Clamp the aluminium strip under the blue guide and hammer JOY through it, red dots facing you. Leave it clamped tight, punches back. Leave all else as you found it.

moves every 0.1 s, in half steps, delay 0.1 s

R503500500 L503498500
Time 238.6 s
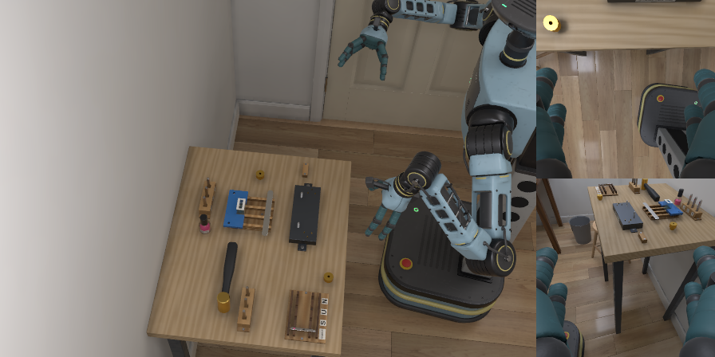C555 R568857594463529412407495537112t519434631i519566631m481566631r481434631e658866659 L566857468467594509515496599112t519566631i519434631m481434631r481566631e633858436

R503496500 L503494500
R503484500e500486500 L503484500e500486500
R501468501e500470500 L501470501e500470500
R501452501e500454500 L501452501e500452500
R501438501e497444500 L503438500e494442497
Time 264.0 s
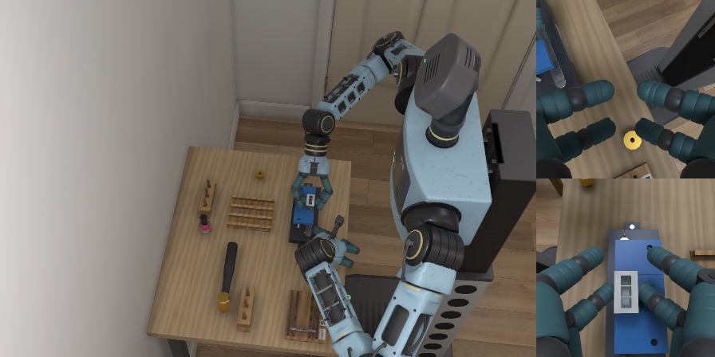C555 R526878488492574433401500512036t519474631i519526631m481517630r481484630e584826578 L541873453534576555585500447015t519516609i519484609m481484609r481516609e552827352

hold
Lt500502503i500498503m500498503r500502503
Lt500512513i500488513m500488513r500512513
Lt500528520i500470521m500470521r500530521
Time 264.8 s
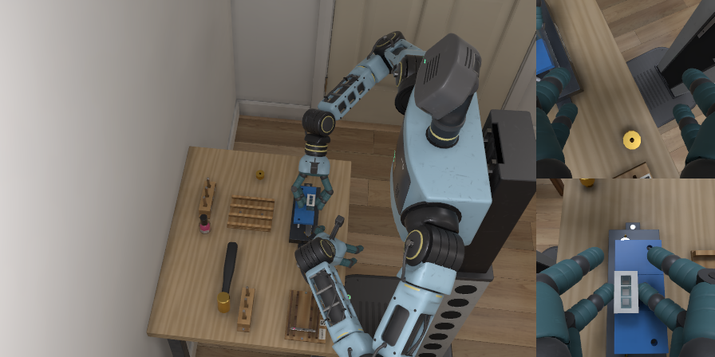C555 R526878488492574433401500512036t519474631i519526631m481517630r481484630e585826578 L541873453534576555585500447108t519563631i519439632m481439632r481561632e552827352

hold
hold
R501506498501502502500 Lt500488500i500512500m500512500r500488500
R500512494 Li500512500m500512500r500488500
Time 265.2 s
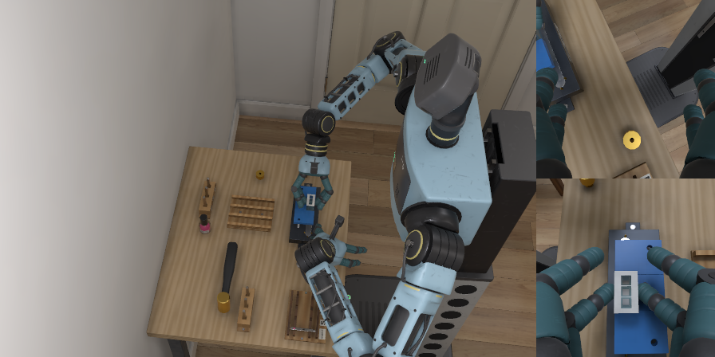C555 R526878488492574433401500512036t519474631i519526631m481517630r481484630e585826578 L541873453534576555585500447109t519563631i519437632m481437631r481563631e552827352

R500518494501502502500 Lt500489500i500511500m500511500r500489500
R501522496 Lt500489499i500510499m500510499r500490499
R502524499 Lt500488500i500511500m500511500r500489500
R502524499 Lt500488500i500511500m500511500r500489500
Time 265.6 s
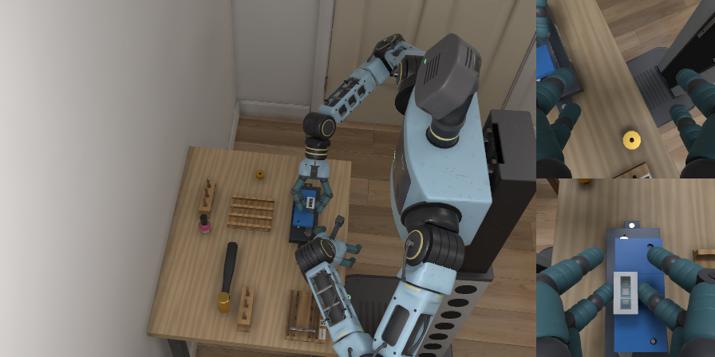C555 R526881487491574433401499513036t519474631i519526631m481516629r481483630e585828576 L541873453534576555585500447078t519546631i519452631m481452631r481548631e552827352

R501524498501500502500 Lt500488500i500511500m500512500r500488500
R499522498 Lt500488500i500511500m500511500r500489500
R499516496 Lt500488500i500511500m500511500r500488500
Lt500495500i500512500m500512500r500489500
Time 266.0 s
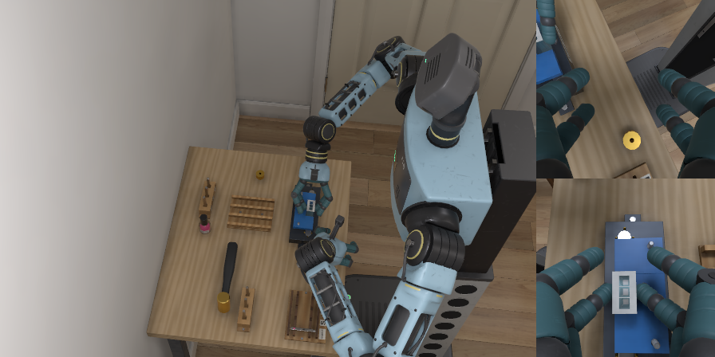C555 R526885487490574434401499513036t519474631i519526631m481516629r481483630e585829576 L541873453534576555585500447050t519531631i519465631m481465631r481535631e552827352

Lt500495500i500505500m500505500r500495500
Li500505500m500505500r500495500
Lt500493499i500509498m500509498r500491498
Lt500499500i500502500m500502500r500498500
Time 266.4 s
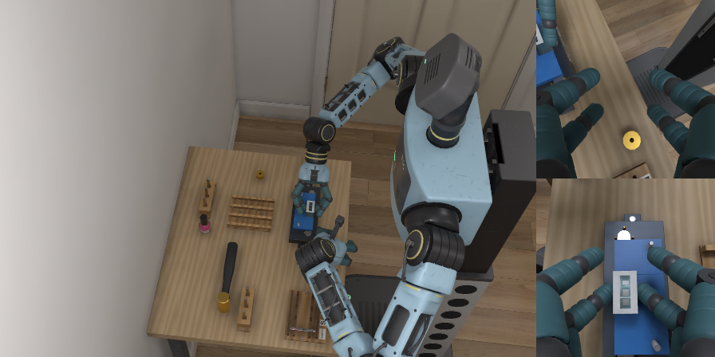C555 R526885487490574434401499513036t519474631i519526631m481516629r481483629e585829575 L541873453534576555585500447037t519526631i519473631m481473631r481527631e552827352

Rm500509500r500491500 Li500501500
Rm500508499r500492499 Li500498500m500498500
Rm500508499r500492499 Li500499500m500499500r500501500
R502500499m500511500r500489500
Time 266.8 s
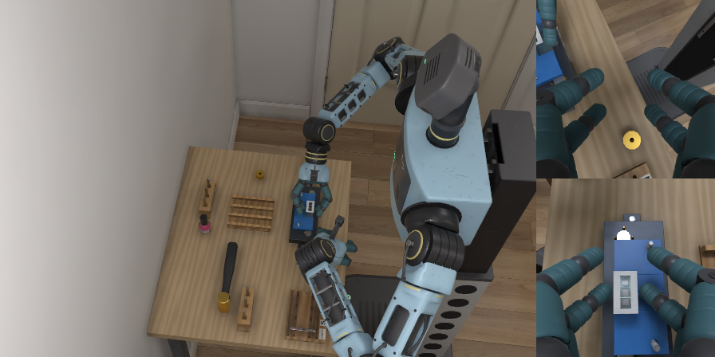C555 R526885487490574434401498513036t519474631i519526631m481523629r481476629e585829575 L541873453534576555585500447036t519526631i519474631m481474631r481526631e552827352

Rm500508501r500493501
Rm500505502r500496502
Rm500501502
hold
hold
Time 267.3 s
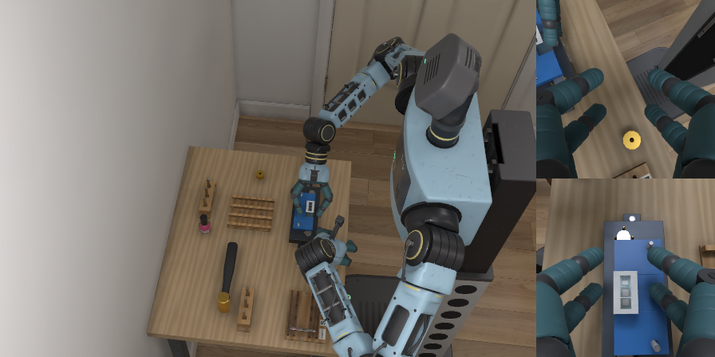C555 R526885487490574434401498513036t519474631i519526631m481530631r481470631e585829575 L541873453534576555585500447036t519526631i519474631m481474631r481526631e552827352

hold
R502488499 L500504492
R502476501 L499512480
R501462502502504499500 L496524462
R495452505502508499500 L493534450
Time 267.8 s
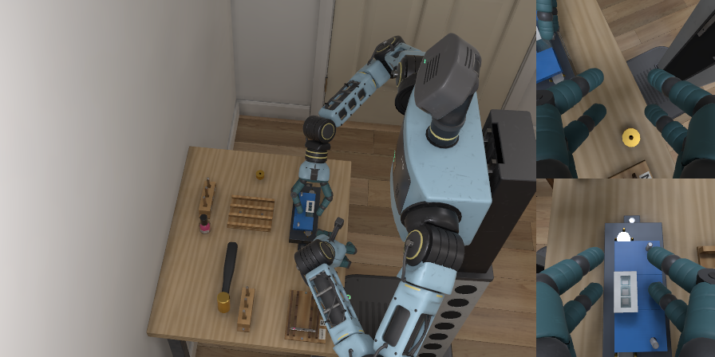C555 R526882487490574434401498513036t519474631i519526631m481530631r481470631e585828576 L541875450534576555585500447036t519526631i519474631m481474631r481526631e554826351

R475452523505522496500 L494536454
R452456546507534496500 L495532466
R432468568509546495500 L499520482
R418478580507550496500 L500510492
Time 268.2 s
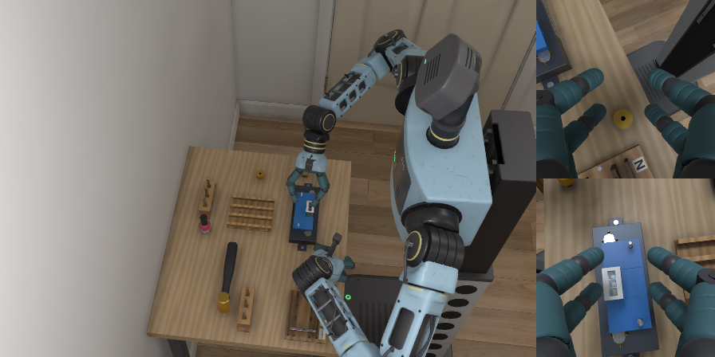C555 R519875493481577439404500529036t519474631i519526631m481530631r481470631e585823579 L540880444534576555585500447036t519526631i519474631m481474631r481526631e556823348

R412486588505550496500
R410492589504550499500
R410500589502550501500
R412508586501550502500
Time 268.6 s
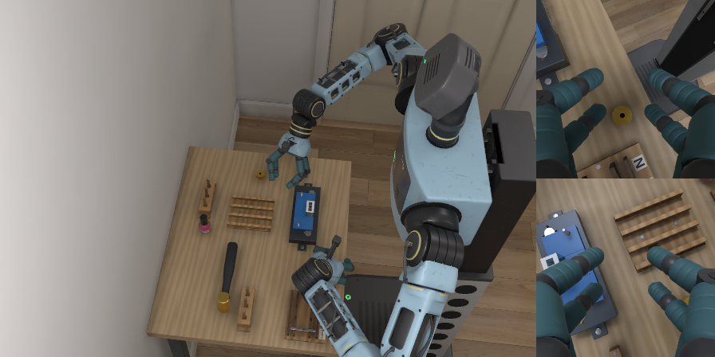C555 R504874508466579448416500555036t519474631i519526631m481530631r481470631e584821581 L540881443534576555585500447036t519526631i519474631m481474631r481526631e557823347

R418520580499550504500
R430530571497546505500e497516490
R452534551497538505500
R473532530497526505500
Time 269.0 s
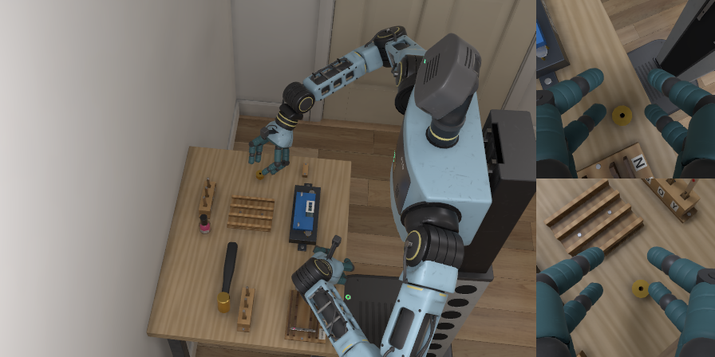C555 R491878521453577458434500575036t519474631i519526631m481530631r481470631e584823579 L540880444534576555585500447036t519526631i519474631m481474631r481526631e557823347

R489522511499516502500
hold
hold
hold
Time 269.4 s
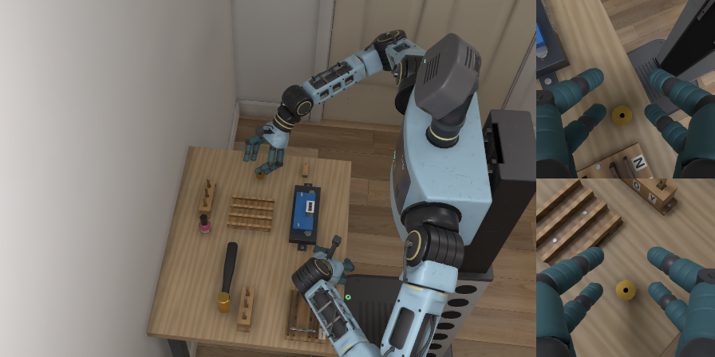C555 R489880522449577461439501579036t519474631i519526631m481530631r481470631e584825578 L540881443534576555585500447036t519526631i519474631m481474631r481526631e557823347

hold
L498512501500502500500
L496526499
L493542498
L495552497
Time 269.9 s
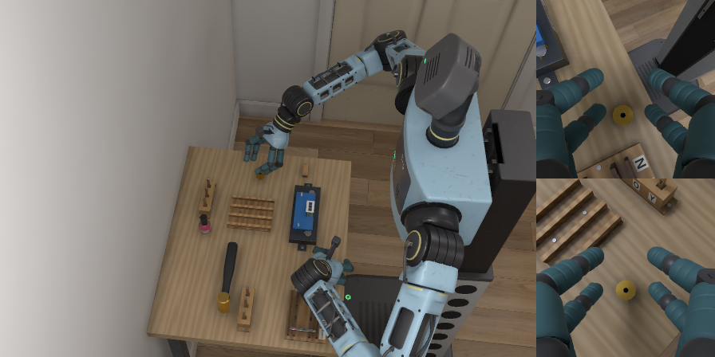C555 R489880522449577461439500579036t519474631i519526631m481530631r481470631e584825578 L539884443535576555584500446036t519526631i519474631m481474631r481526631e556825349

L498552499
L499544498
L502526499
hold
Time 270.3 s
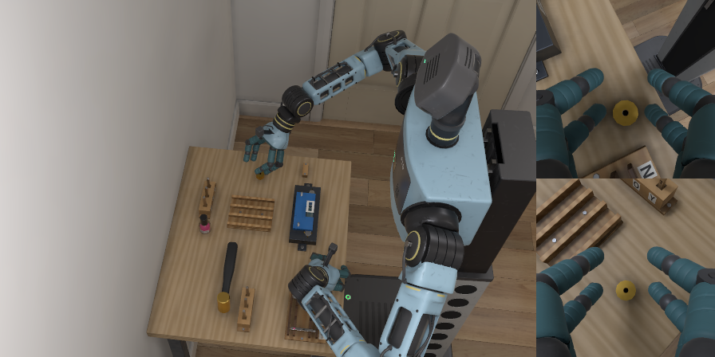C555 R489880522449577461439500579036t519474631i519526631m481530631r481470631e584825578 L538891443535576555584500446036t519526631i519474631m481474631r481526631e557827350

L502504499
hold
hold
hold
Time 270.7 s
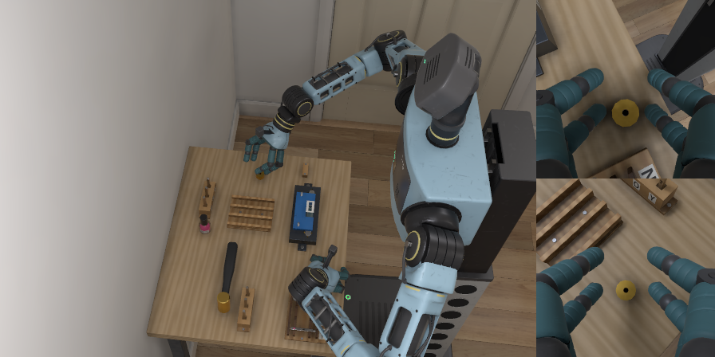C555 R489880522449577461439500579036t519474631i519526631m481530631r481470631e584825578 L538892443535576555584500446036t519526631i519474631m481474631r481526631e557828351

hold
Lm500508500r500492500
Lm500513498r500487498
Lm500516496r500484496
Lm500515495r500485495
Lm500515494r500485494
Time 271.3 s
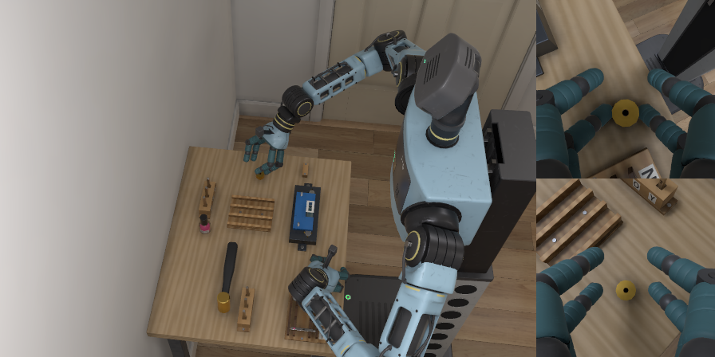C555 R489880522449577461439500579036t519474631i519526631m481530631r481470631e584825578 L538892443535576555584500446036t519526631i519474631m481481630r481518630e557828351

hold
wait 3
L502488499
L502476501498498501500
L496464509494486502500
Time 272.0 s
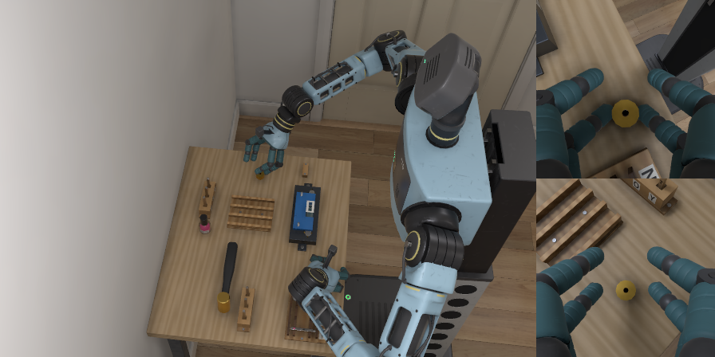C555 R489880522449577461439500579036t519474631i519526631m481530631r481470631e584825578 L538891443535576555584500446036t519526631i519474631m481482630r481518630e557827350

L491460519490470503500
L478460541486452504500
L469462560485438504500
L459464579487430506500
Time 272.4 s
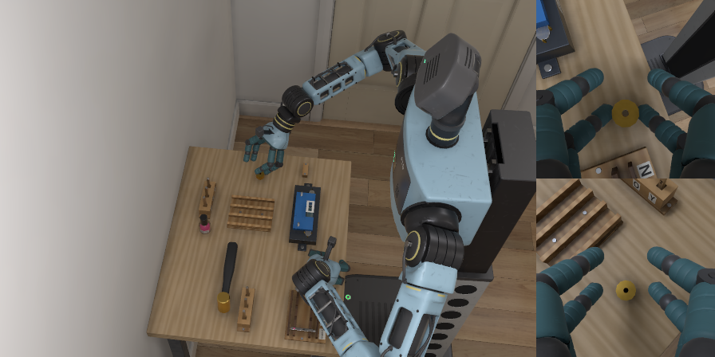C555 R489880522449577461439500579036t519474631i519526631m481530631r481470631e584825578 L536885447524580555593498462036t519526631i519474631m481482630r481518630e556828351

L453468587489426505500
L451472592495424505500
L451478592500422506500
L451482592506422507500
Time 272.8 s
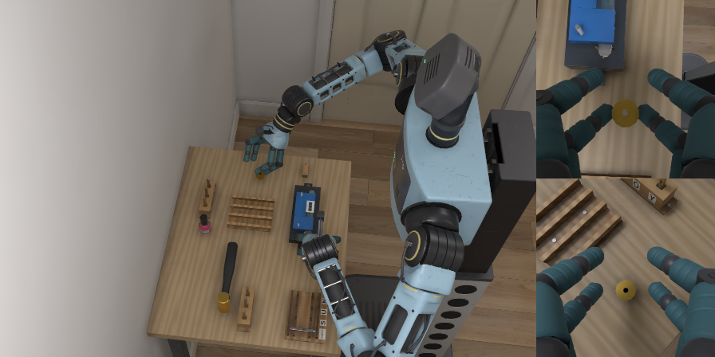C555 R489880522449577461439500579036t519474631i519526631m481530631r481470631e584825578 L527881462499584554600499503036t519526631i519474631m481482630r481518630e554838362

L453486587510422508500
L459492578514428506500
L467498563517436508500
L481502543514452506500e533534553
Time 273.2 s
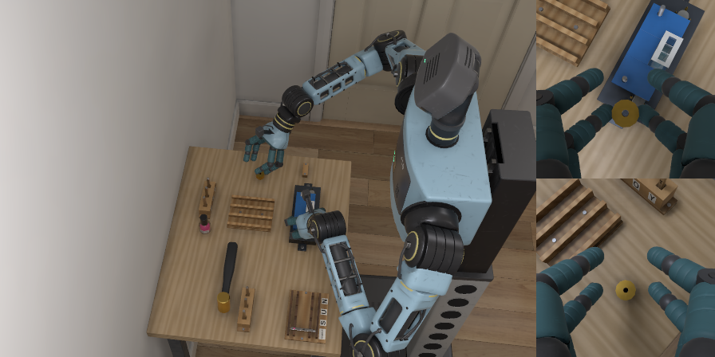C555 R489880522449577461439500579036t519474631i519526631m481530631r481470631e584825578 L519879476473581553590501544036t519526631i519474631m481482630r481518630e558848377

L490504524512466505500e527520532
hold
hold
hold
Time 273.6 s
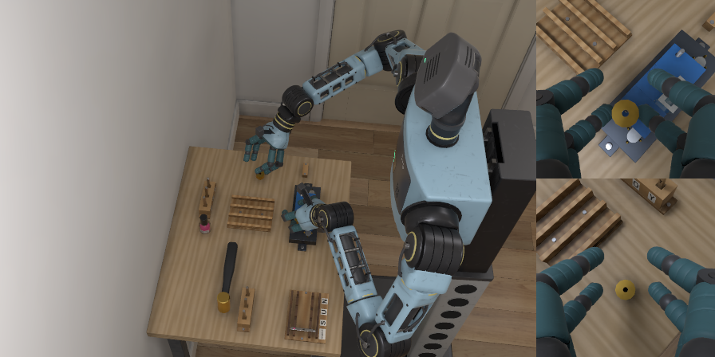C555 R489880522449577461439500579036t519474631i519526631m481530631r481470631e584825578 L516879480461577551580500560036t519526631i519474631m481482630r481518630e561851381

hold
L502506501
L501512504
L501518502500498500500
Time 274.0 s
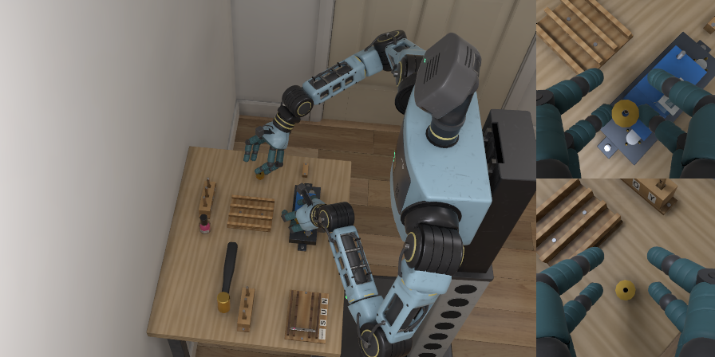C555 R489880522449577461439500579036t519474631i519526631m481530631r481470631e584825578 L516880481461576551580500560036t519526631i519474631m481482630r481518630e562851381

L502520499
L501516498500502500500
L501512498500506500500
L501506498500516500500
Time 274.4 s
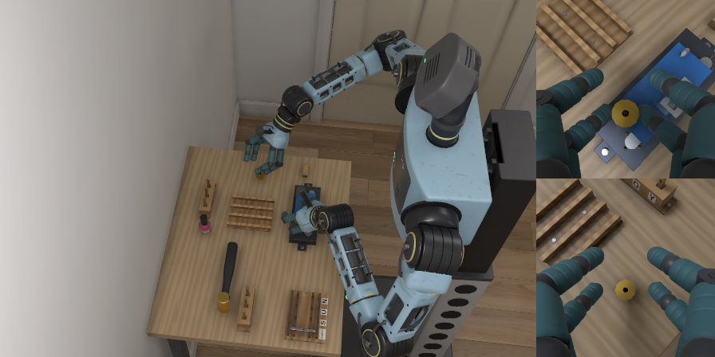C555 R489880522449577461439500579036t519474631i519526631m481530631r481470631e584825578 L516883481461577551580500560036t519526631i519474631m481482630r481518630e562851381

L504502499500524500500
L504500499500534500500
L504500499500542500500
L504500499500546500500
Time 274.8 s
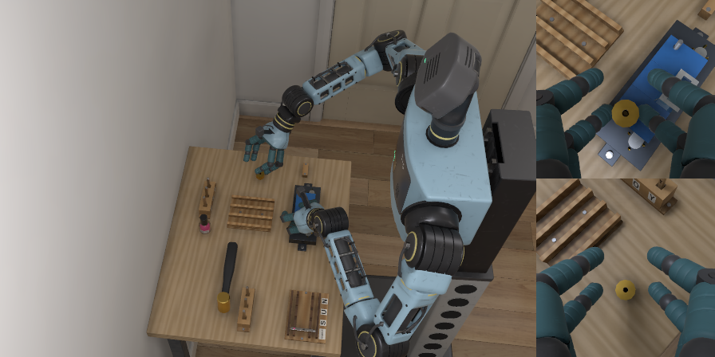C555 R489880522449577461439500579036t519474631i519526631m481530631r481470631e584825578 L516884481470577557589500546036t519526631i519474631m481482630r481518630e558849378

L504500499500546500500e448470477
L503500497500542500500
L503498497502538499500
L501498498502530499500
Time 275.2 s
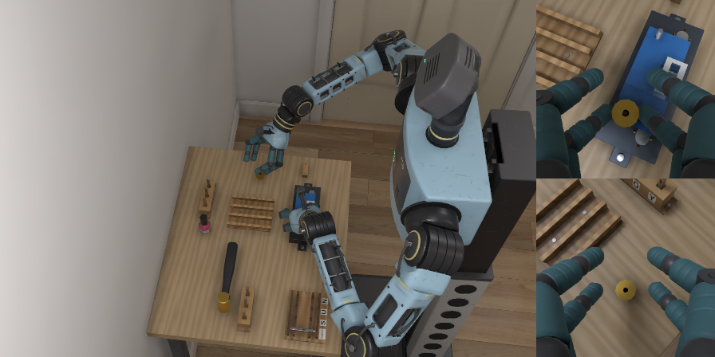C555 R489881522449577461439500579036t519474631i519526631m481530631r481470631e584825578 L517884481487577563598500520036t519526631i519474631m481482630r481518630e550844375

L501500498500520500500
L501500498500512500500
hold
hold
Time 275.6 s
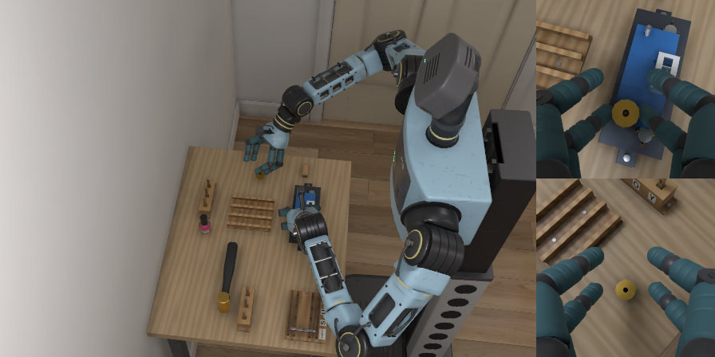C555 R489880522449577461439500579036t519474631i519526631m481530631r481470631e584825578 L517884482492577564599500513036t519526631i519474631m481482630r481518630e548843374

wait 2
Lm500507498r500493498
Lm500499500r500499500
L501494498t500498500i500502500m500501500r500499500
L501484498m500501500r500499500
L501478498492500500500i500502500
L501482498481500497500
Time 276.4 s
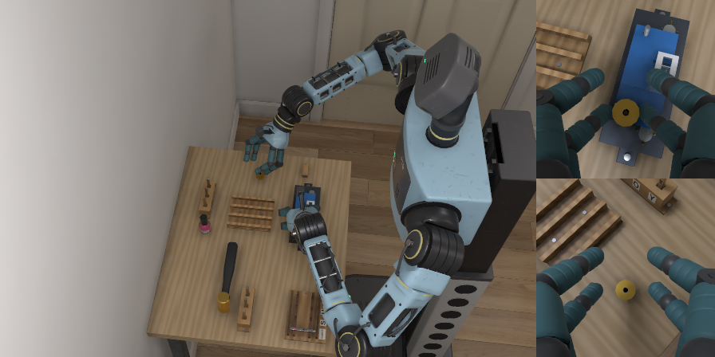C555 R489880522449577461439500579036t519474631i519526631m481530631r481470631e584825578 L517882481492577564599500513033t519525631i519475631m481481630r481520631e547842374

L503490497468500496500
L503498497459500495500r500497499
L503502495453500494500r500498499
L501504496451500495500
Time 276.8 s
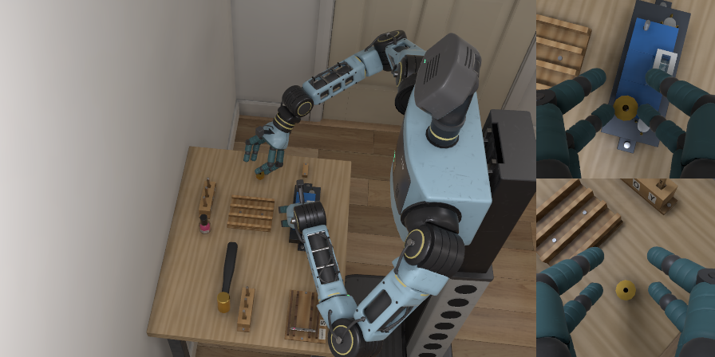C555 R489880522449577461439500579036t519474631i519526631m481530631r481470631e584825578 L518881481494587549599500513032t519524631i519476631m481482630r481518630e541842382

L501502496451500495500m500498500r500503500
L503502495451500495500m500495501r500505501
L503502495453500494500m500495501r500505501
L503504495455500494500m500496501r500504501
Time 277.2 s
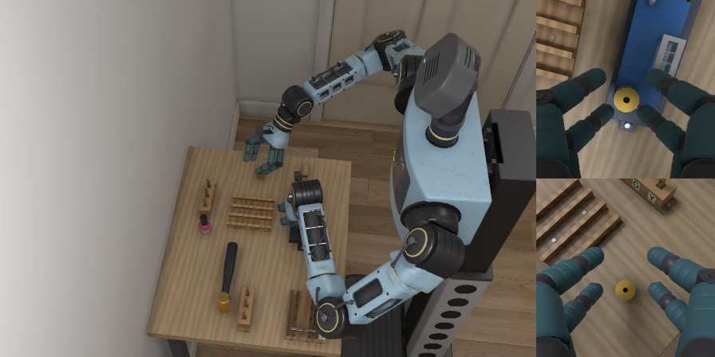C555 R489880522449577461439500579036t519474631i519526631m481530631r481470631e584825578 L518882480497597523599500513032t519524631i519476631m481479631r481521630e534840394

L501502496464500495500e473480561
L501502496472500497500m500498500
L501500498483500498500r500501500
L503500497
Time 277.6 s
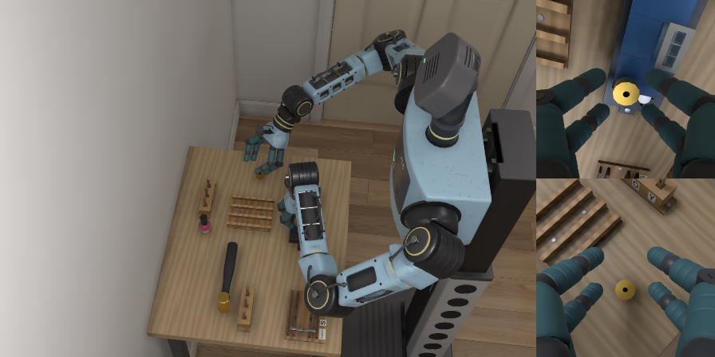C555 R489881523449577461439500579036t519474631i519526631m481530631r481470631e584825578 L518883479499600503599501513032t519524631i519476631m481476631r481523631e531838403

hold
hold
hold
Lt500495500i500510500m500505500r500495500
hold
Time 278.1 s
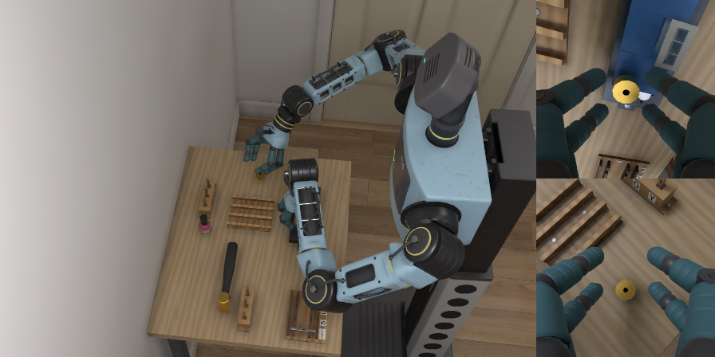C555 R489880522449577461439500579036t519474631i519526631m481530631r481470631e584825578 L518883479500600500599500513029t519523631i519478631m481476631r481523631e531837403

Lt500495500i500505500m500505500r500495500
Lt500495500i500504500m500505500r500495500
Lt500495500i500502500m500505500r500495500
Lt500497499i500506498m500505498r500495498
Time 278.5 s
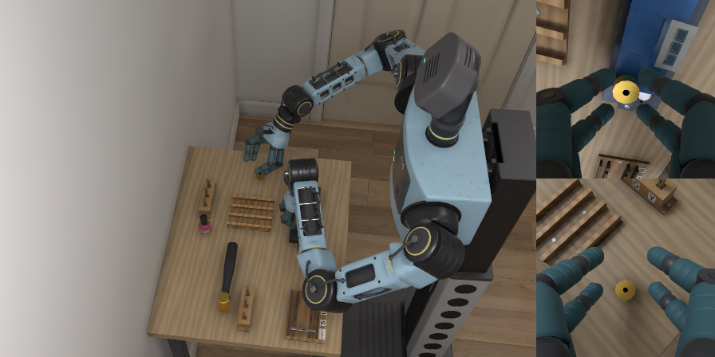C555 R489880522449577461439500579036t519474631i519526631m481530631r481470631e584825578 L518883479500600500599500513015t519516631i519485631m481483631r481517631e531837403

Lt500490496i500517493m500516494r500484494
Lt500496499i500505498m500505498r500495498
Lt500493497i500509496m500510496r500490496
Lt500505502i500491503m500493503r500507503
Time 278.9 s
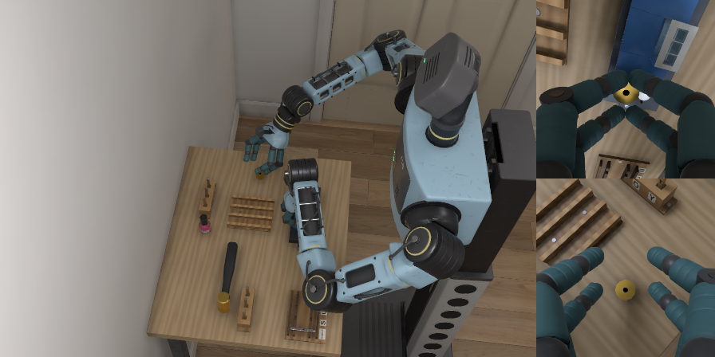C555 R489880522449577461439500579036t519474631i519526631m481530631r481470631e584825578 L518883479500600500599500513000t519509628i519495627m481493628r481507627e531837403

hold
Li500491503
L501504498i500496502
L501512498
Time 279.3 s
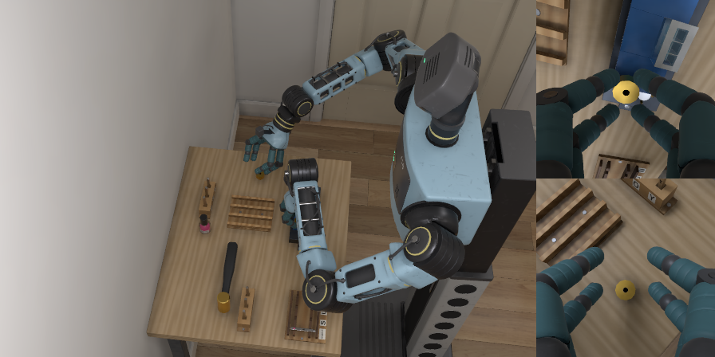C555 R489880522449577461439500579036t519474631i519526631m481530631r481470631e584825578 L518883479500600500599500513012t519515631i519486630m481486631r481514631e531838403

L501518498
L501520498
L501516498
hold
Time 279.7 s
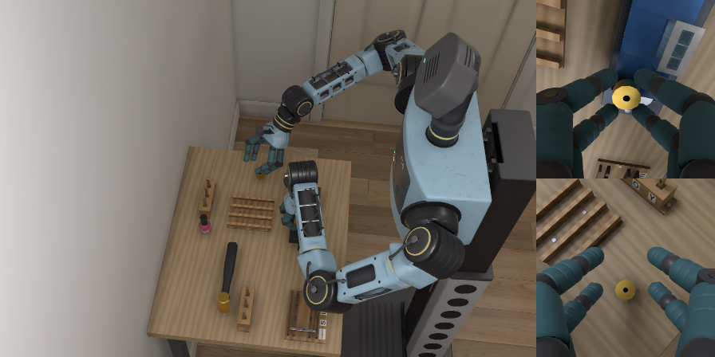C555 R489880522449577461439500579036t519474631i519526631m481530631r481470631e584825578 L518886479500600500599500513013t519515631i519486631m481485631r481514631e532838403

hold
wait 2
Lt500496500i500505500m500504500r500496500
hold
Lt500496500i500505500m500504500r500496500
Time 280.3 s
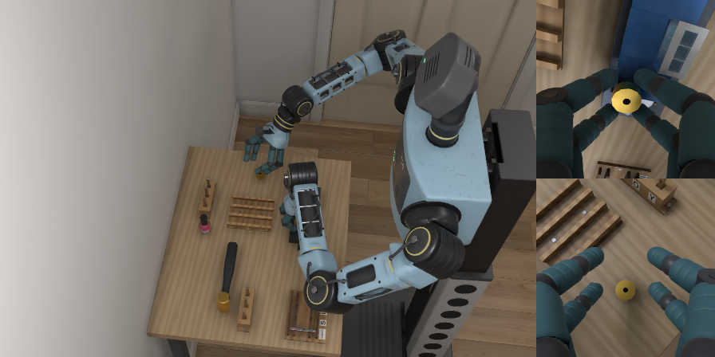C555 R489880522449577461439500579036t519474631i519526631m481530631r481470631e584825578 L518887479500600500599500513009t519513631i519488631m481487631r481513631e532838403

Lt500496500i500505500m500504500r500496500
Lt500496500i500505500m500504500r500496500
Lt500496500i500505500m500504500r500496500
Lt500496500i500501500m500504500r500498500
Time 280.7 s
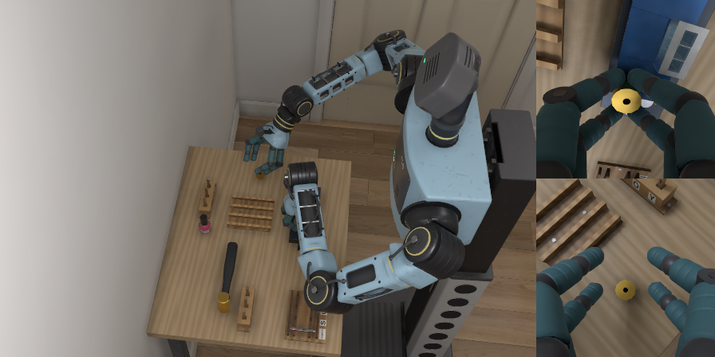C555 R489880522449577461439500579036t519474631i519526631m481530631r481470631e584825578 L518887479500600500599500513000t519508631i519493631m481492631r481509631e532838403

Lt500496499i500507497m500505498r500494498
Lt500487493i500522488m500519490r500480489
Lt500479487i500533478m500530480r500469479
Li500532478m500529480r500469479
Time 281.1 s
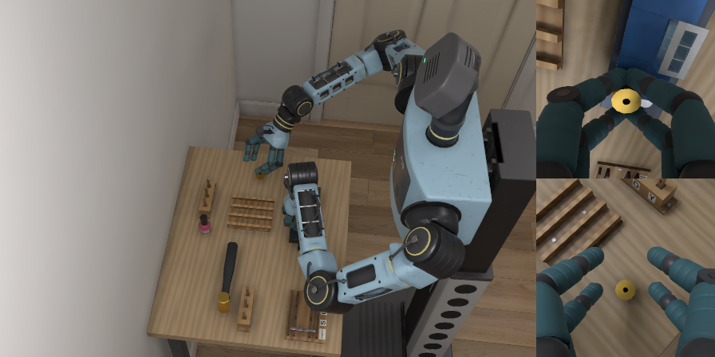C555 R489880522449577461439500579036t519474631i519526631m481530631r481470631e584825578 L518887479500600500599500513000t519505630i519495631m481495630r481506630e532838403

Lt500482490i500529481m500526483r500473483
L501498498500524500500
L501498498500568500500
L501498498500610500500
L501498498500634500500t500481489i500531479m500526482r500473482
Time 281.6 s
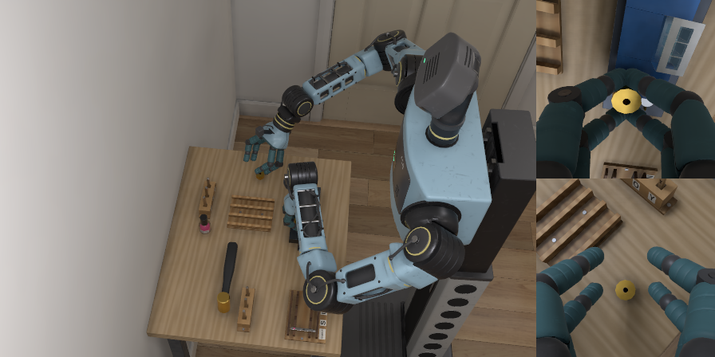C555 R489880522449577461439500579036t519474631i519526631m481530631r481470631e584825578 L518887479500600500600500492000t519505630i519495631m481497629r481504630e530836403

L503498497500640500500t499479487i500534475m500529479r500470478e464458495
L503498497500642500500t499477485i500536471m500532475r500467474
L501498498500642500500t499477484i500536470m500533473r500466472
L501498498499644498500t500478485
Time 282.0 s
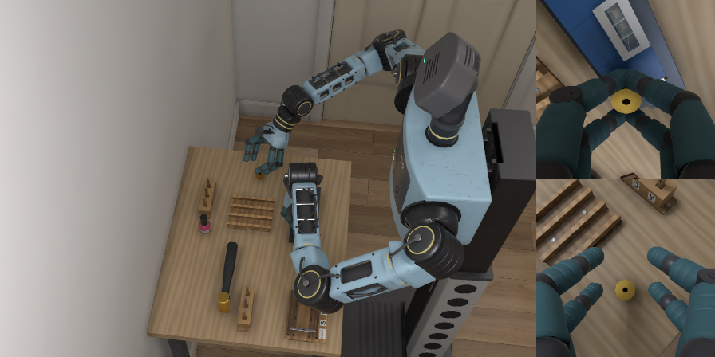C555 R489880523449577461439500579036t519474631i519526631m481530631r481470631e584825578 L518887479499600500564501423000t519503629i519496631m481497629r481504630e524830402

L501496498499644498500
L501496498500644500500
L501498498500644500500
L501498498500644500500
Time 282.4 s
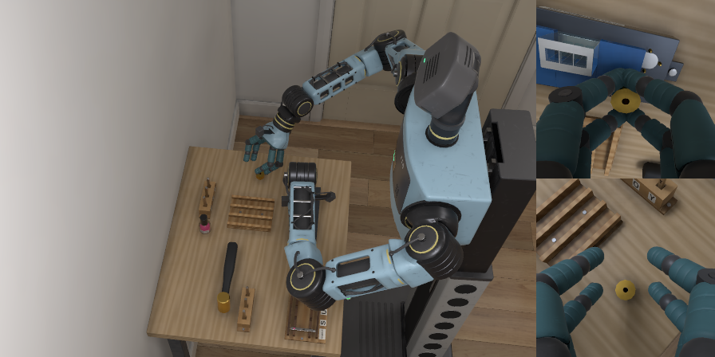C555 R489881522449577461439500579036t519474631i519526631m481530631r481470631e584825578 L518887479500600500477500403000t519501628i519495631m481497629r481504630e520824402

L501498498500644500500t499480487e477460506
L501498498500642500500i500538468
L501498498500642500500
L501498498500644500500
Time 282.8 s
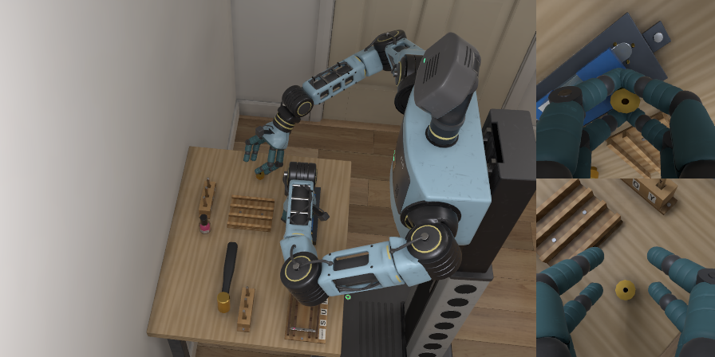C555 R489881522449577461439500579036t519474631i519526631m481530631r481470631e584825578 L518887479500600500419500442000t519501627i519494632m481498629r481504630e517818403

L501498498500644500500
L501498498500644500500
L501498498500644500500
L501498498500644500500
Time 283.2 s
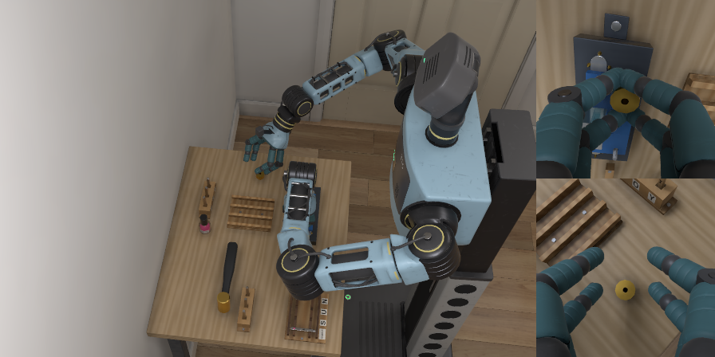C555 R489880523449577461439500579036t519474631i519526631m481530631r481470631e584825578 L518887479500600500402500520000t519501627i519493632m481498629r481505630e515813404

L501498498500644500500
L501498498500642500500
L501498498500618500500m500532474e492472508
L501498498500576500500
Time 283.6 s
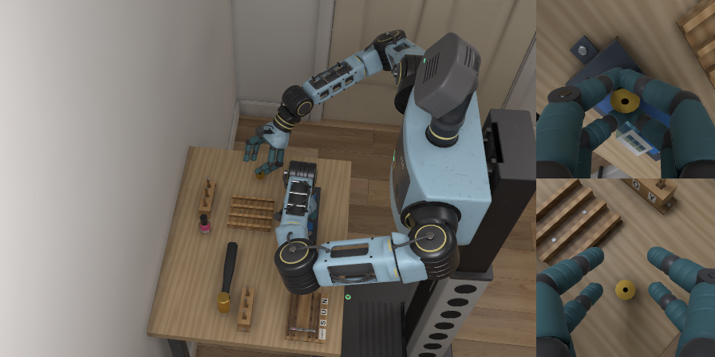C555 R489880523449577461439500579036t519474631i519526631m481530631r481470631e584825578 L518887479500600499448501585000t519501627i519493632m481499629r481505630e513809406

hold
Lr500464471
Lt499485492i500535475m500526482r500469479
Lt499488493i500531478m500521485r500473482
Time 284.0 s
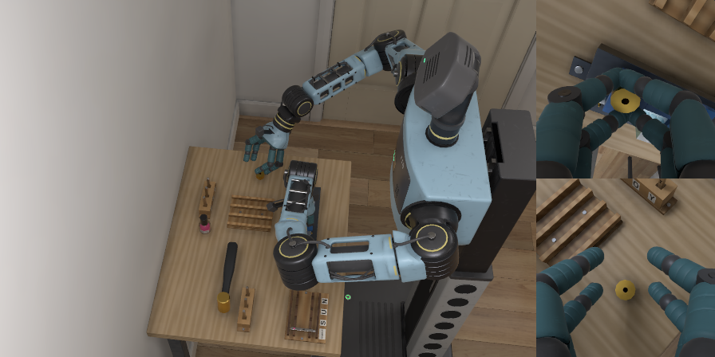C555 R489880522449577461439500579036t519474631i519526631m481530631r481470631e584825578 L518887479500600499469501595000t519501627i519493633m481499628r481506631e513808406

Lt499488494i500531479m500521486r500473482
Lt499493497i500523485m500514491r500480488
Lt499505501i500507494m500499499r500496496
Lt499512503i500494498m500488502r500507499
Lt500513503i500491500m500487503r500509501
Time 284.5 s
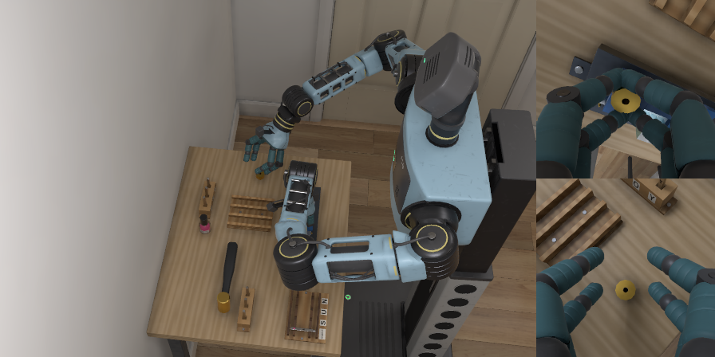C555 R489880522449577461439500579036t519474631i519526631m481530631r481470631e584825578 L518887479500600499469501595000t519508629i519492630m481494629r481508629e513808406

Lt500511503i500489501m500486503r500511502
Lt500505501i500494500m500489502r500506501
Lt500501500i500498500m500496501r500502500
L501498498500492500500m500501500
